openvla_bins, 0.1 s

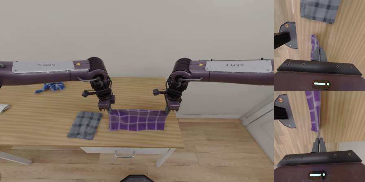R 176 112 591, 0 70 71, 0 -71 70, 3. L -158 109 593, 0 70 71, 1 -71 70, 3. Base. Head 0 45. Camera 1477, 0 -70 -71

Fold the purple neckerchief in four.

128 122 117 128 128 128 9 128 122 117 128 128 128 10 128 128 128 128 128
